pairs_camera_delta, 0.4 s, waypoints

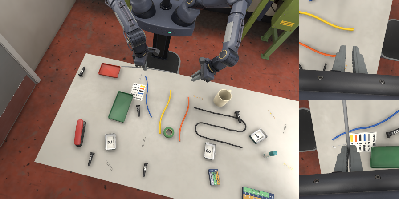R -26 -178 1085, 15 46 88, -21 88 -42, 5. L 242 -119 1070, -53 33 78, 8 -90 43, 12. Base. Camera 1117, 5 -42 -90

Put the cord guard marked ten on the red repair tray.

R: position x=-1 y=+0 z=+0 rotation rx=+0.2 ry=+0.1 rz=+0.0 grip=-5 | L: position x=+99 y=+38 z=+10 rotation rx=+0.5 ry=-12.7 rz=-21.9 grip=+38 | base forward=+0 left=+0 turn_left=+0.0
